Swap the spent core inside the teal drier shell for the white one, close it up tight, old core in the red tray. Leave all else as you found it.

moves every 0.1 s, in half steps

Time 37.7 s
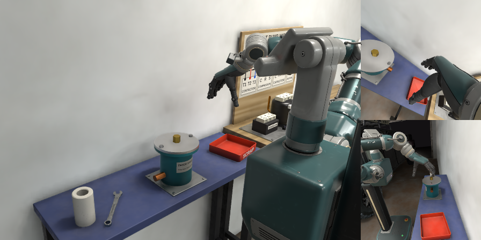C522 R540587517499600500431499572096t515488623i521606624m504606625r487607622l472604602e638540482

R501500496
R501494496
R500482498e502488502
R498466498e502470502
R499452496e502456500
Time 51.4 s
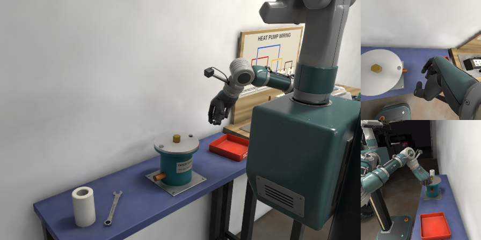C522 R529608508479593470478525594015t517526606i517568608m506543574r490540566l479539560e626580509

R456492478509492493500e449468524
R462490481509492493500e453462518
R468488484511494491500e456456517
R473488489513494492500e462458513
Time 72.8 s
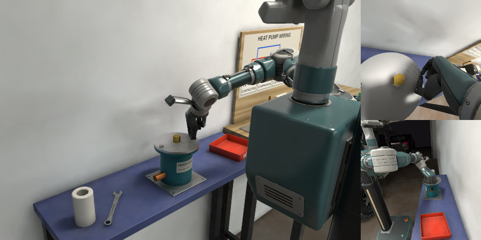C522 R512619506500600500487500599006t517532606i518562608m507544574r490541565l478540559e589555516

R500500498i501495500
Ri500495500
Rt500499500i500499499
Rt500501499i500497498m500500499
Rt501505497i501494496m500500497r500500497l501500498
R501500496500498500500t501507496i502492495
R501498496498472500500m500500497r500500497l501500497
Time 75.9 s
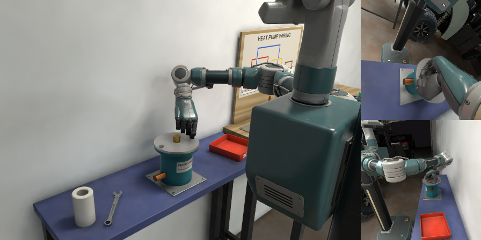C522 R510618505500600500519500402002t519534606i518558608m507545563r490542556l478541551e581568516

R502498498500536500500t500499500i500501500r500499500l500499500e532496504
R502496500500562500500t501498500i500501500r500499500l500499500
R502496500500586500500t500497500i499502500
R502496500502598500500t500497501i499502500e591496501
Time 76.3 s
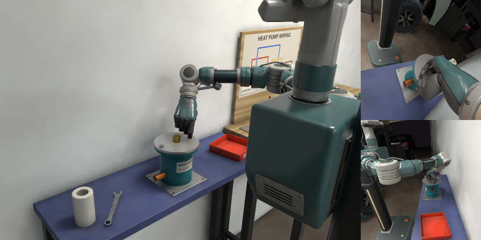C522 R510618506500600500481500402005t519532606i518560608m507545563r490541556l478541551e591567517

R500496500502604500500t499496500i499506499m500499502r500500502l501500502
R500496500502606500500t499498500i499506499m500499506r500499504l501500503
R500498498500606500500i500504499m500498507r500499503l500499502
R500498498500602502500i500501500m500500506r500499506l500499505e572476485
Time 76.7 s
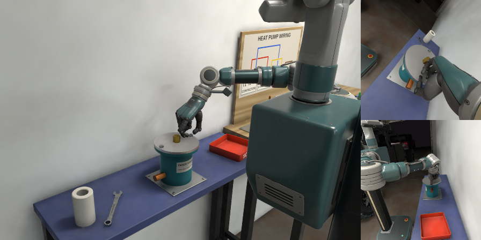C522 R511618506501600501421501439011t518529606i517566607m507543568r490541560l478540554e609565515

R500496498500594502500i500499500m500500505
R501496496500586500500r500500504l501499504
R501496496500582500500m499500502r500500502l501500502
R501500496500582500500r500500502
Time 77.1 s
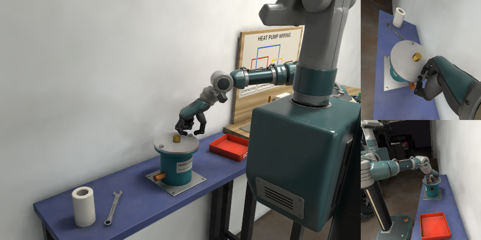C522 R511618506501600500400501496010t518529606i517565607m506543573r490540565l479539559e617560513

R502500496500582500500m500501501l500500501
R502500496500588498500
R501502496500596498500m500500501
R498502498502602498500
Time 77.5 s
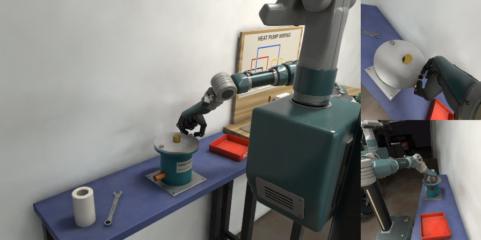C522 R512618506501600499416501554011t518529606i517565607m506544574r490540566l479539560e613559514

R500502498502606498500
R501502496502608498500
R501504496502608498500e392500506
R501502496502582498500
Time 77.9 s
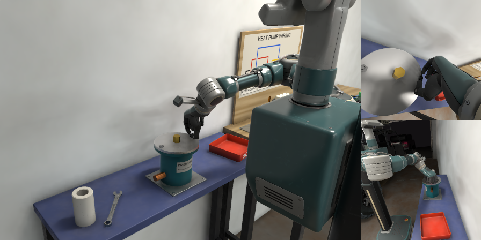C522 R512618506499600500473500596010t518529606i517565607m506543574r490540566l479539560e594559516

R501502496500542498500
hold
hold
hold
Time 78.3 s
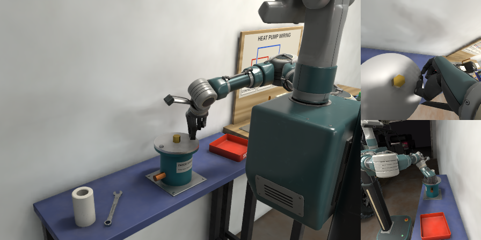C522 R512619506500600500491500600010t518529606i517565607m506543574r490540566l479539560e589559516

Rt499503500i500497500
Rt500505500i501495500
R501498496
Ri500495500
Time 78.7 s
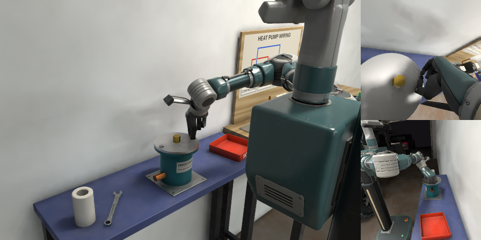C522 R512619506500600500491500600004t518533606i518561608m506543574r490540566l479539560e589559516

Ri500495500
Rt500501500i499500500
Rt500498500i500499499
Rt500502498i501496497m500500498r500500499l500500499
Rt501506497i502492496m500500497r500500497l501500497
Rt501508496i502491495m500500497
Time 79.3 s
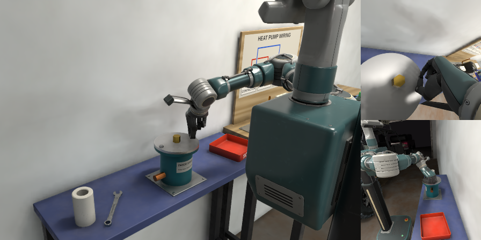C522 R512619506500600500491500600002t518534605i519559607m506543573r490540565l479539558e589559516

R501500496500492500500m500500497r500500497l501501497
R500500498500462500500i501490496m500500497r500500497
R500500498500428500500t500507497m500500497r500500497l500500498e575498499
R500500500500400500500m500500497r500500497l500500498
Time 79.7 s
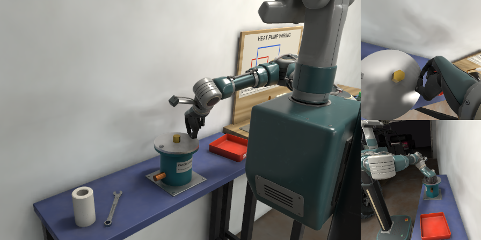C522 R512619506500600500467500595002t518534605i518558608m506543569r490540561l479540555e596559516

R500500498500388502500i502491495m500500497r500500497l500500498
R500500498500388502500e597502484
R500500498500396502500m500500497r500501498l500501498
R498500498500406502500e548492488
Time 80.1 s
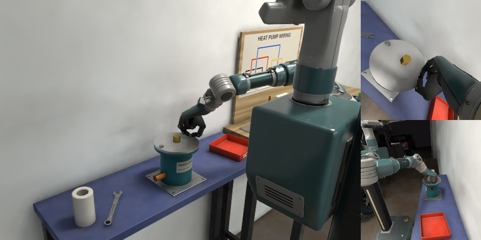C522 R511619507501600500412501547002t518535606i519558608m506543565r491540558l479540553e614559514

R498500498500414502500
R498500498500418502500m500501499r499501499l500501499
R498500498500418502500
R498500500500418502500e485530506
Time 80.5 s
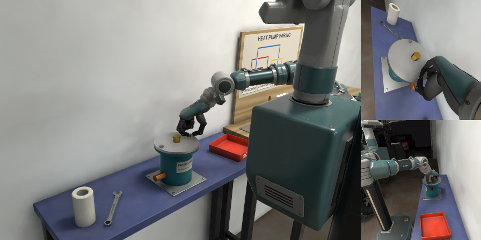C522 R511619507501600500400501491002t518535606i519558608m506544563r490541557l478542551e616560513

R498500498500416502500m500501499r500502499
R498500498500408500500
R496502498500396500500
R497502496500386500500
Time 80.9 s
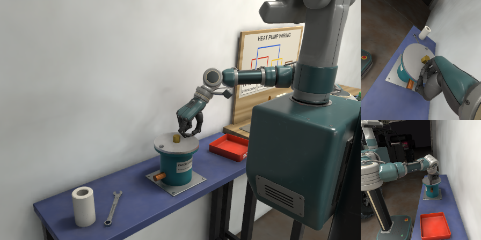C522 R510618506500600501425500434002t518534606i519558608m506545562r490543556l478542551e607566516

R499500496500380500500e398516509
R499500494500378500500
R499500494500378498500e388504496
R499500494498408498500
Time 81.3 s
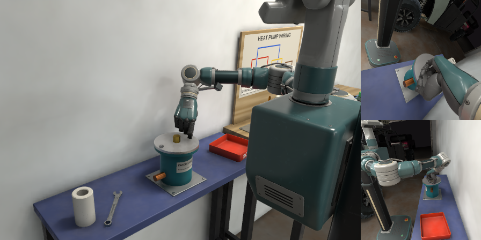C522 R510618506499600500498500400003t518534605i519558608m506545562r490543556l478542551e587568516

R501500496500452498500
hold
hold
hold
